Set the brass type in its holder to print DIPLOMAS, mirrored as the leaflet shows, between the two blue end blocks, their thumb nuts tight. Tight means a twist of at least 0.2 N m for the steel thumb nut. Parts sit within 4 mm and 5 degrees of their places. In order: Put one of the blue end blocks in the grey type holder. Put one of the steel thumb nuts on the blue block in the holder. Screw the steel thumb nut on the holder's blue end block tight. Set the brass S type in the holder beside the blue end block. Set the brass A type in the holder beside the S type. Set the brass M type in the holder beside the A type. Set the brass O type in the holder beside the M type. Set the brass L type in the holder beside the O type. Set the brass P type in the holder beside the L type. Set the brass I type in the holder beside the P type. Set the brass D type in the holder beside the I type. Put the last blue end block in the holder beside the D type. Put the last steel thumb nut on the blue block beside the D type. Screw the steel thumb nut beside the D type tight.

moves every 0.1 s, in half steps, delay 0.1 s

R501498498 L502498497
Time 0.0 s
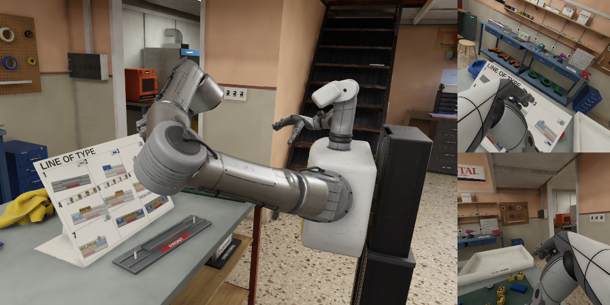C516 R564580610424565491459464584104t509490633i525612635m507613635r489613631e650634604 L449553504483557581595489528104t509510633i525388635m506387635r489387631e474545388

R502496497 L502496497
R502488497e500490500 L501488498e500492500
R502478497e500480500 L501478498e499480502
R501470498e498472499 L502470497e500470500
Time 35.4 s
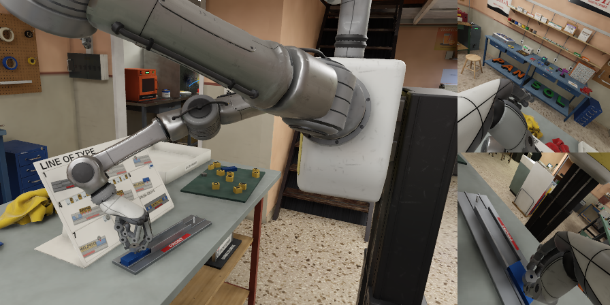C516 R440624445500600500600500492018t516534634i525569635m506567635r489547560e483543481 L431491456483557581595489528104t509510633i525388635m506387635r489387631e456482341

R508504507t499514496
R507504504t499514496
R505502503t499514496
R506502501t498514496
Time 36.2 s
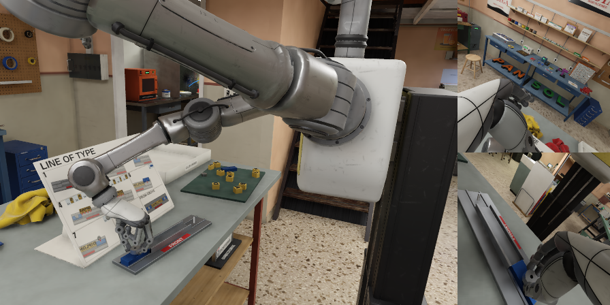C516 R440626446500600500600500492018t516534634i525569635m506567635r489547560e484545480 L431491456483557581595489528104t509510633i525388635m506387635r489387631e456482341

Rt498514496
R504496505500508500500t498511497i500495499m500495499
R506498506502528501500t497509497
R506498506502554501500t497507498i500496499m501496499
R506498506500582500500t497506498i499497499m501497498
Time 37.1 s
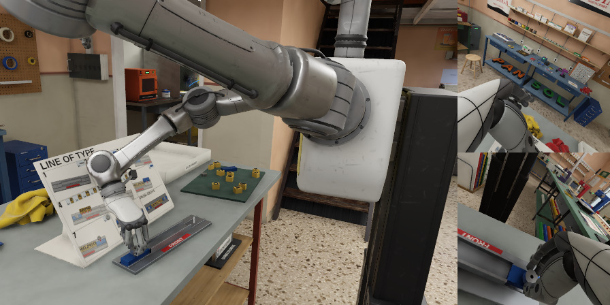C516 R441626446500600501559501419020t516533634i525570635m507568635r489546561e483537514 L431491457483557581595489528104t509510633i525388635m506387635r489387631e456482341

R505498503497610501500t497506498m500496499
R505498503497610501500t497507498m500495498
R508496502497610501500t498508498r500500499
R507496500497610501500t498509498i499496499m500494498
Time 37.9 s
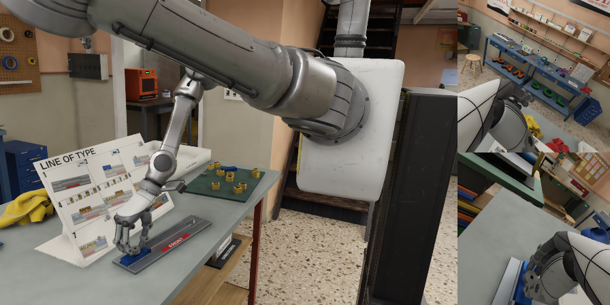C516 R441626446501600498419500442020t515532634i525568634m507567635r489546561e481507511 L431491457483557581595489528104t509510633i525388635m506387635r489387631e456482341

R505498503503610502500t498513497i500499500m500497499e492536470
R508498502504610500500t499513497e495582493
R506498501504610500500t498511497m499496498e500602493
R505500503504610500500t498509497
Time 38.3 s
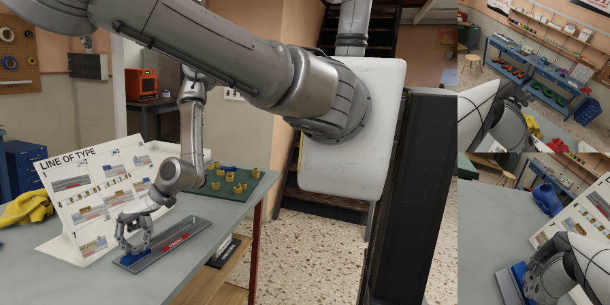C516 R441626446500600498402501518019t516533634i526569635m508568636r489546561e480520509 L431491457483557581595489528104t509510633i525388635m506387635r489387631e456482341

R504500500504602500500t498507498m500496498
R505498499503580499500t498507498m500497499e498538448
R504498500503554499500t498510498
R504498500502528501500t498510498i499496499m500495499
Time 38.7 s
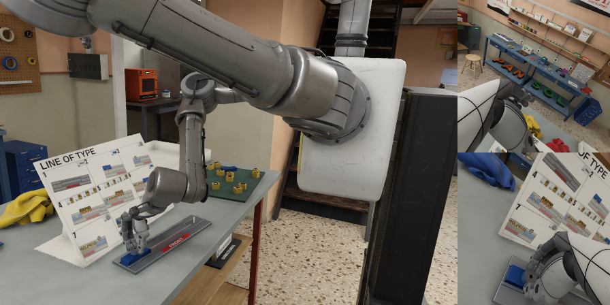C516 R441626446500600499432501574019t516533634i526569635m507568635r489546561e480529500 L431491456483557581595489528104t509510633i525388635m506387635r489387631e456482341

Rt498510498
Rt498508498i499497499m500496499
Rt498506498i499498499m500497499
Rt499504499i500499500m500498499
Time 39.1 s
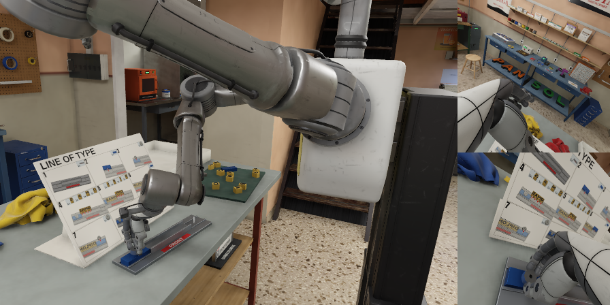C516 R441626446500600500438500579019t516533634i525569635m507568636r489546561e480530499 L431491457483557581595489528104t509510633i525388635m506387635r489387631e456482341

Rt500501500i500499500m500499500
Rt500499500i501500500m500501500
Ri500501500
Rt500499500m500501500
R502498501t500499500i499501500m500501500
Rt499496500i500504500m500504500
hold
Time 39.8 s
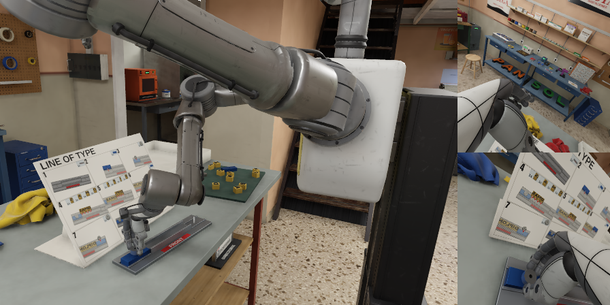C516 R441626446500600500438500579025t515530634i525572635m507570636r489546561e480530499 L431491456483557581595489528104t509510633i525388635m506387635r489387631e456482341

Ri500502500m500504500r500499503
Rr500498506
R503498502500492500500i500499500r500497507
R503498502500472500500m499500500r500499506
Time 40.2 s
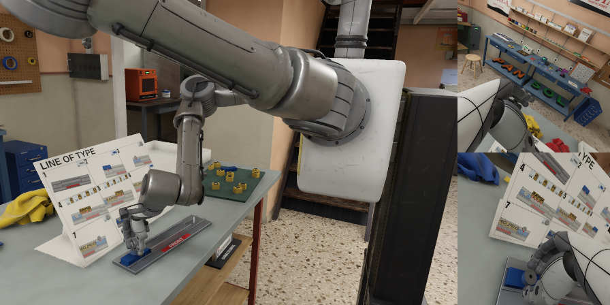C516 R442626446500600500437500577030t515528634i526574635m507574636r489544566e480530499 L431491456483557581595489528104t509510633i525388635m506387635r489387631e456482341

R502498501500446500500r500500504e500476528
R501496503500418500500r500500503
R502496504500400500500
R505498503497392501500e515488590
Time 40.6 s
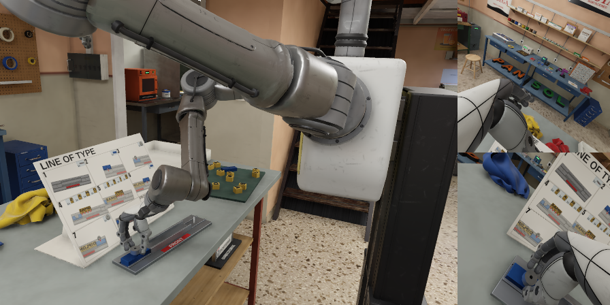C516 R441626446500600501406500534030t515528634i526574635m506574636r489543571e480524508 L431491456483557581595489528104t509510633i525388635m506387635r489387631e456482341

R505498503497390501500
R504498505497390501500
R502498504497390498500e518478561
R501498503497392498500
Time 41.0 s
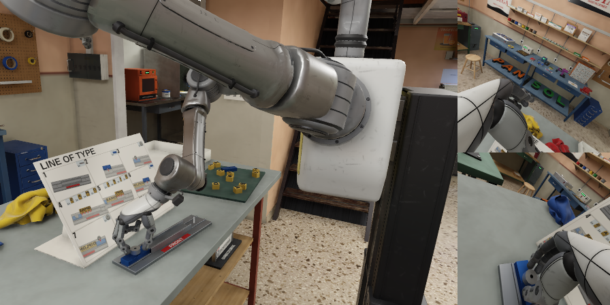C516 R441626446500600501410500457030t515528634i526574635m506574636r489543571e483520523 L431491457483557581595489528104t509510633i525388635m506387635r489387631e456482341

R501498503498392499500
R502498504497390498500
R501496503497390498500
R501496503497392498500e490526469
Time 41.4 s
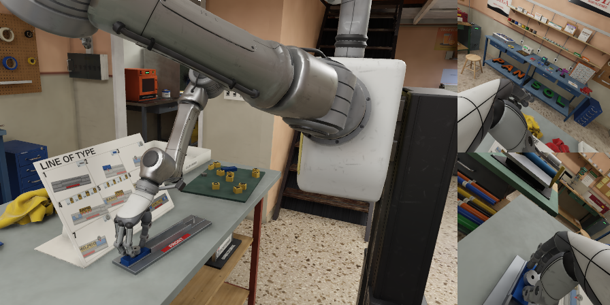C516 R441626446499600501468501405030t515528634i526574635m506574636r489543571e484518525 L431491456483557581595489528104t509510633i525388635m506387635r489387631e456482341

R501498503498392499500
R501498503501392498500e484548431
R502496501501392498500e485564418
R503498499501392498500
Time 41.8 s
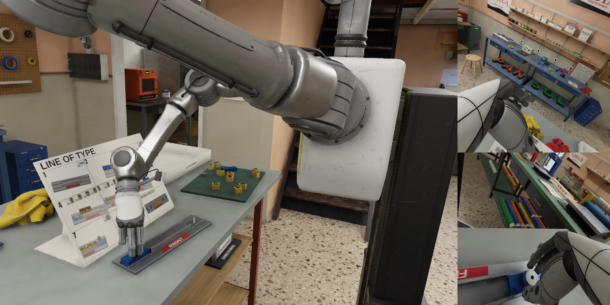C516 R441626446499600500545500411030t515528634i526574635m506574636r489543571e481527513 L431491456483557581595489528104t509510633i525388635m506387635r489387631e456482341

R502498501501390498500e494574381
R503496499501390498500e507582372
R504498498503400499500e516582371
R505498499504422498500
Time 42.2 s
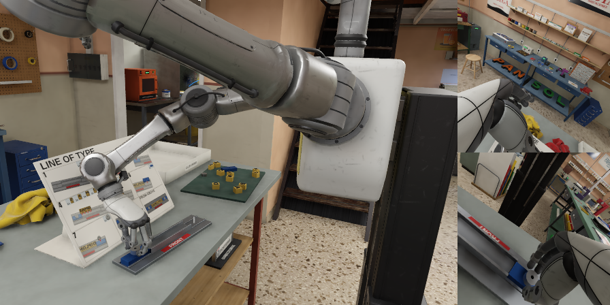C516 R440626446499600498595500468030t515528634i526574635m506574636r489543571e482541490 L431491456483557581595489528104t509510633i525388635m506387635r489387631e456482341

R507498500505446499500
R507496500504472500500
R508496502502492501500
hold
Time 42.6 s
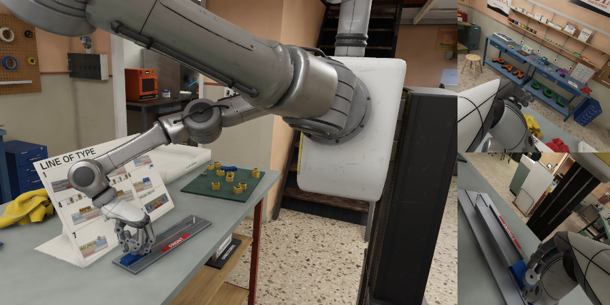C516 R441626446500600500600500492030t515528634i526574635m506574636r489543571e484545480 L431491456483557581595489528104t509510633i525388635m506387635r489387631e456482341

hold
hold
hold
Rt500502500m500498500
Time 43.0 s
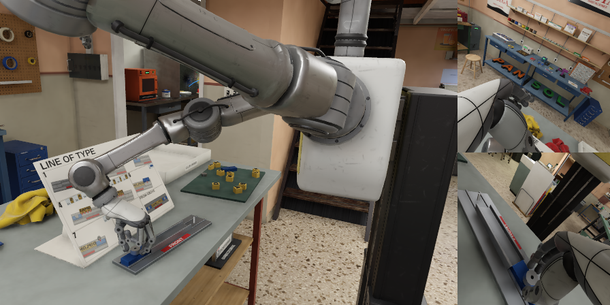C516 R441626446500600500600500491030t515528634i526574635m506574636r489543571e484545480 L431491456483557581595489528104t509510633i525388635m506387635r489387631e456482341

Rt501505500i500497501m500495500
Ri500496501m500495500
Ri500495500
Rt500505499i500498499m500498499
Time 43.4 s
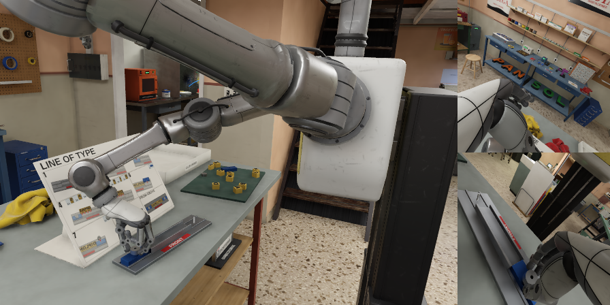C516 R441626446500600500600500491022t515531635i526570636m506569636r489543571e484545480 L431491456483557581595489528104t509510633i525388635m506387635r489387631e456482341

R508496502500518500500t500502500i500498500
R508498502500540500500i500499500
R507498504500568500500
R507498504499594502500t501503499e495484622
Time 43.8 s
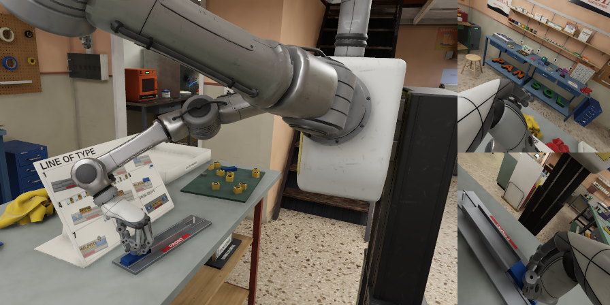C516 R441626446500600501594500465022t515531635i526568636m506569635r489543571e482542490 L431491456483557581595489528104t509510633i525388635m506387635r489387631e456482341

R507496504499608502500t501504499m501499500e504482641
R506494501497610501500t501504499e516482636
R506494501497610501500
R504494500497610501500t501505499
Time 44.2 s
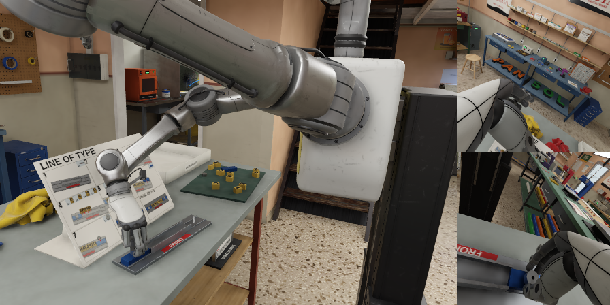C516 R441626446500600502542502409021t515532635i526568636m508570636r489543571e484536517 L431491457483557581595489528104t509510633i525388635m506387635r489387631e456482341

R504496500496610502500
R504496500496610502500m499497499
R505496499496608502500m499496499
R505496496497608501500
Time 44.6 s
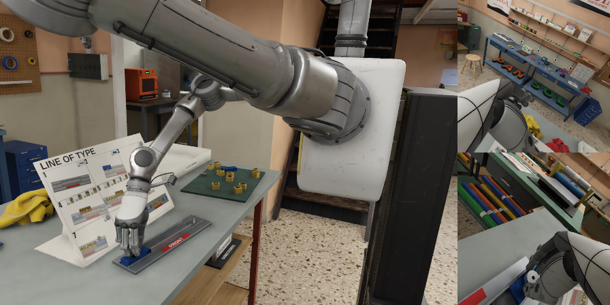C516 R442626446501600501465501406020t516533634i526568636m507570636r489543571e485523527 L431491457483557581595489528104t509510633i525388635m506387635r489387631e456482341

R505494496497610501500m499495499e468384396
R501494498498610503500e476418394
R500496504502610504500t501505499e486466420
R502498508503610502500m500495498e491512456
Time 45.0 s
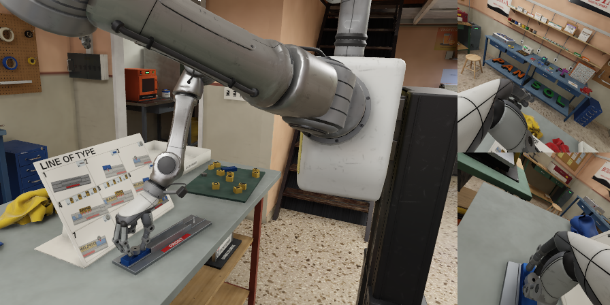C516 R441626444501600498409500459021t515531635i526568636m506569636r489543571e480506509 L431490456483557581595489528104t509510633i525388635m506387635r489387631e456482341

R505500507503610502500e494558487
R506502506504610500500t501505499e499598502
R507502504504610500500m500494497e503622495
R507502504504608500500e504606470
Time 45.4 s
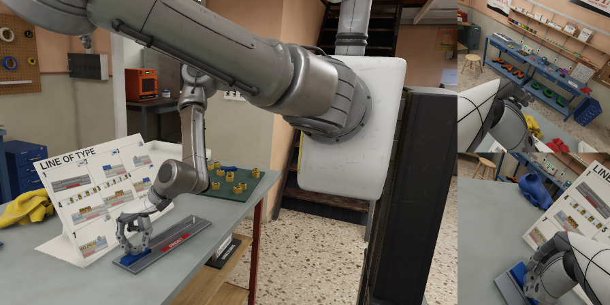C516 R441626445500600498407501537020t516533634i526569636m507570636r489543571e480523508 L431491457483557581595489528104t509510633i525388635m506387635r489387631e456481341

R508502502504592500500
R507500500504570500500t501504499m500495498
R505498499503540499500i499497499
R505498499502516501500m500496499
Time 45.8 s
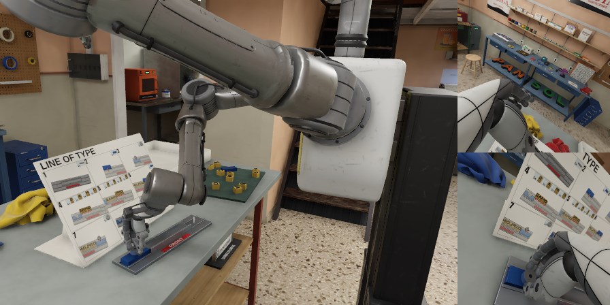C516 R442626446500600500437501578019t516534634i526571636m507567635r489543571e481534501 L431491456483557581595489528104t509510633i525388635m506387635r489387631e456482341

Ri499496499m500496499
hold
Rt500502499m500498499
Rt500497499i499500499m500502499
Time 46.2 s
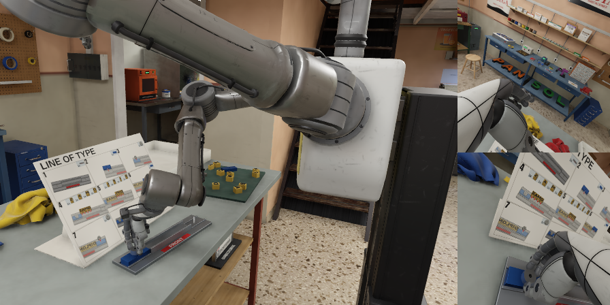C516 R442626446500600500438500579019t516534634i526570636m507567635r489543571e481534501 L431491457483557581595489528104t509510633i525388635m506387635r489387631e456482341

Rt499495499i499501498m500504499
Rt499495500i499502499m500505500
R503498499500498500500t499496501i499501499
R502498501500482500500
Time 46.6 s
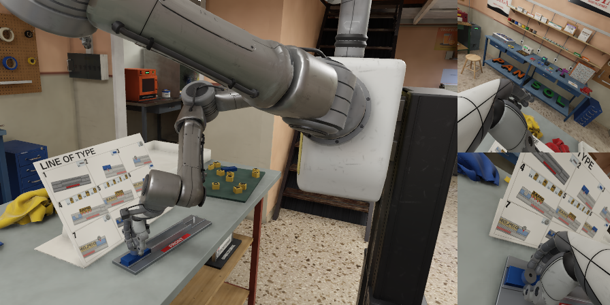C516 R442626446500600500438500578028t515528634i525573635m507573634r489543571e481534501 L431491456483557581595489528104t509510633i525388635m506387635r489387631e456482341

R502498501500460500500m500501501
R501498503500432500500e499464541
R502498504498408499500i501500501
R502498504498394499500e507454568
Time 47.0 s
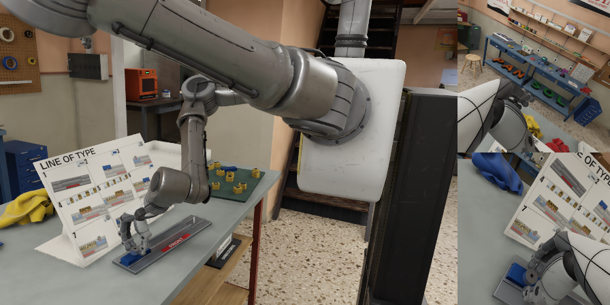C516 R442626445500600501410500543030t515527634i525573635m507574635r489543571e480528508 L431491456483557581595489528104t509510633i525388635m506387635r489387631e456482341

R504498505498392499500
R503496502497392501500e516464572
R503498502497390501500
R502498504498390499500
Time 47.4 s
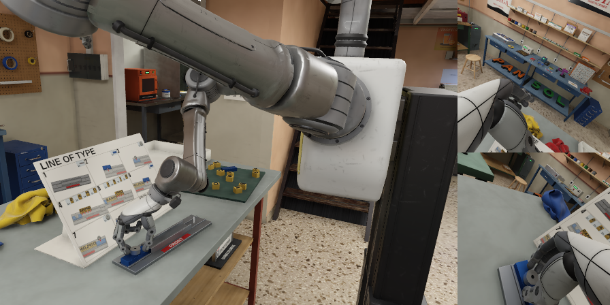C516 R442626445499600501406500466030t515527634i526574635m507574635r489543571e483520521 L431490457483557581595489528104t509510633i525388635m506387635r489387631e456481341

R502500504497392498500
R501498505497392498500
R501498505497390498500
R501496503498390499500
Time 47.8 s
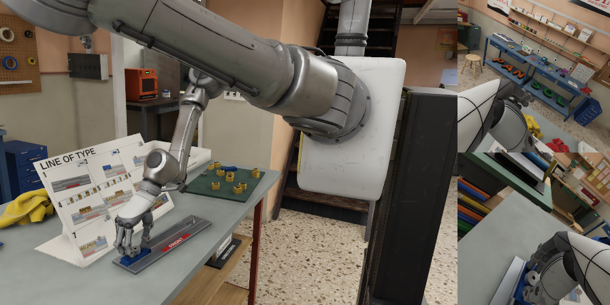C516 R442626446499600501459500409030t515527634i526574635m507574635r489543571e484518525 L431491457483557581595489528104t509510633i525388635m506387635r489387631e456482341

R499496502499392497500e484528452
R500496500499392497500
R502498501499392497500e486560428
R502498501499392497500e487572410
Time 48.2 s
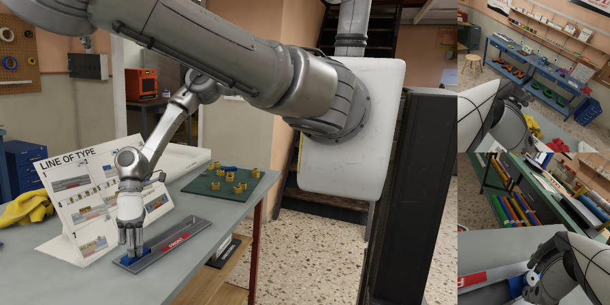C516 R441626446499600500536500407030t515527634i526574635m507574635r489543571e481525514 L431491456483557581595489528104t509510633i525388635m506387635r489387631e456482341

R502498501501392498500e494578395
R501496498503392499500
R504498498503394499500e511580368
R504496498503410499500
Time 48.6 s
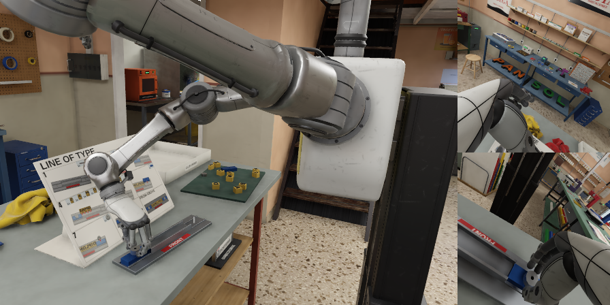C516 R441626446499600499592500460030t515527634i526574635m507574635r489543571e481539493 L431491456483557581595489528104t509510633i525388635m506387635r489387631e456482341

R506498501504432498500
R506496501503460499500
R507496500
hold
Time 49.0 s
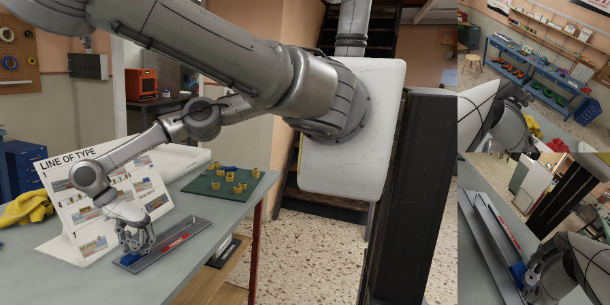C516 R441626445500600499600500492030t515527634i526574635m507574635r489543571e484544481 L431491456483557581595489528104t509510633i525388635m506387635r489387631e456482341

R506496501502500501500
Rt500501500i500499500m500499500
Rt501505500i500496500m500495500
Ri500495500m500495500
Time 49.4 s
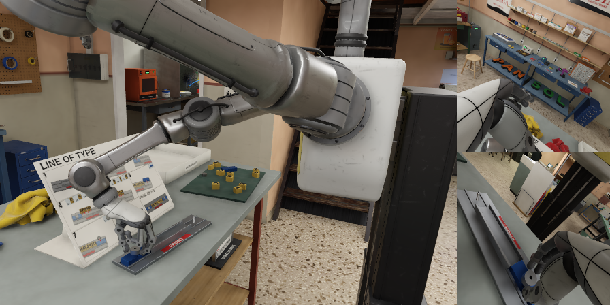C516 R441626445500600500600500492027t515529634i526572635m507572636r489543571e484544480 L431491456483557581595489528104t509510633i525388635m506387635r489387631e456482341

Rt500502500i500499500m500499500
Rt501510497i499496499m500496498r500500498
Rt501513496i499495498m500495497r500500497
Rt501513496r500500497
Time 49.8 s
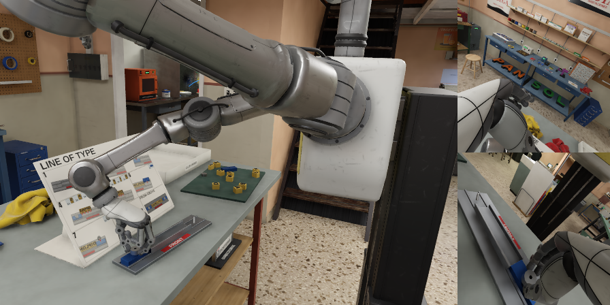C516 R441626445500600500600500492019t516533634i525569635m507567634r489543569e484544480 L431491456483557581595489528104t509510633i525388635m506387635r489387631e456482341

Rt501514496i499494499m499496499r500500497
R508496502500502500500t501518495i499492498m499495499r500500497
R508496502500518500500t501519494m500494498r500500497
R509498505500540500500t501517494m500496498r500501497
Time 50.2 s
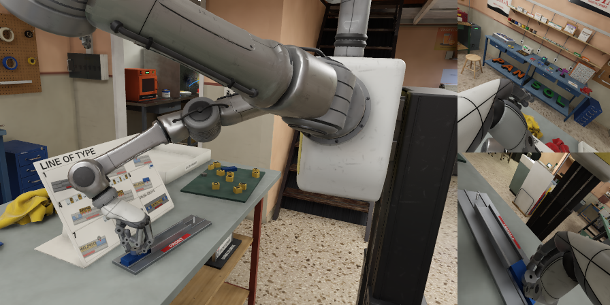C516 R441626445500600500599500487017t516533634i525568635m506566634r489543566e483544482 L431491456483557581595489528104t509510633i525388635m506387635r489387631e456482341

R508500507500568500500t501516496m500496499r500501497e495494585
R508498507499592502500t501515496i499494498m500497499r500501497e496490623
R508498507499606502500t501514497e505486639
R508498507497610501500t500512497i500495499m500498500r500501498e516484636
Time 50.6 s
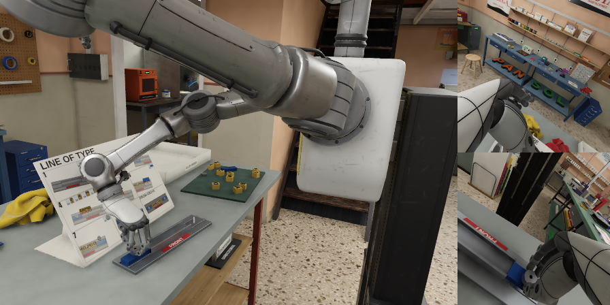C516 R441626446499600502574502433018t516533634i525568635m507566634r489545562e482540504 L431491456483557581595489528104t509510633i525388635m506387635r489387631e456482341

R508498507497610501500t500511497i500496499m500499500e522482623
R509500505497610501500t500509498r500501499e524478606
R510500503497610501500t500507498i499497499r500501499e521468584
R510498503496610500500t500505499m500499500r500501500e510444552
